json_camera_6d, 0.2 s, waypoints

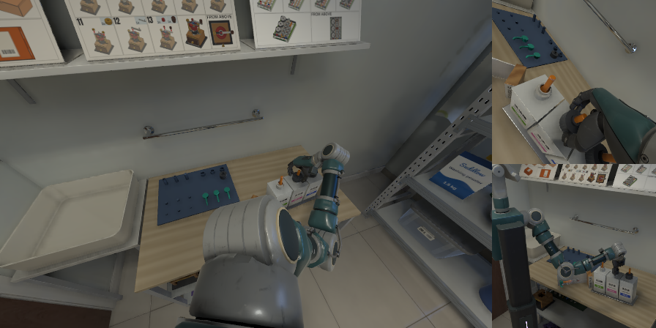R 241 59 777, 1 71 70, -67 -52 53, 48, tips 15 15 124, 24 78 126, 6 78 125, -10 40 64, -21 39 59. Base. Head -84 45. Camera 779, 0 -70 -71
{"arm": {"position": [0.241, 0.059, 0.777], "rotation": [-0.742, 0.474, -0.474, -0.670, -0.516, 0.534], "gripper": 0.048, "thumb": [0.015, 0.015, 0.124], "index": [0.024, 0.078, 0.126], "middle": [0.006, 0.078, 0.125], "ring": [-0.010, 0.040, 0.064], "little": [-0.021, 0.039, 0.059]}, "base": [0.000, 0.000, 0.000], "head": [-1.467, 0.785]}

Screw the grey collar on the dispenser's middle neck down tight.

{"arm": {"position": [0.241, 0.058, 0.777], "rotation": [-0.334, 0.662, -0.671, -0.943, -0.231, 0.241], "gripper": 0.047, "thumb": [0.015, 0.015, 0.124], "index": [0.024, 0.078, 0.126], "middle": [0.006, 0.079, 0.126], "ring": [-0.010, 0.040, 0.066], "little": [-0.021, 0.039, 0.060]}, "base": [0.000, 0.000, 0.000], "head": [-1.467, 0.785]}
